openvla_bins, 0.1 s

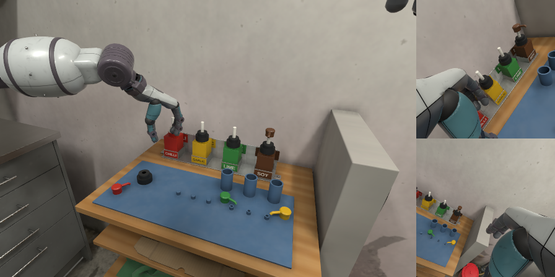R 175 -122 173, -3 90 44, 46 -38 80, 119, tips 21 -14 152, 30 130 154, 6 130 155. L -139 -17 731, -2 89 45, -71 30 -63, 59, tips 22 -18 153, 30 -97 155, 6 -98 155. Camera 472, 2 -90 -44

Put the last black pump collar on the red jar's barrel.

128 128 128 128 128 128 255 128 128 128 128 128 128 128 128 128 119 138 126 129 115 121 126 128 128 128 128 128 128 128 128 128
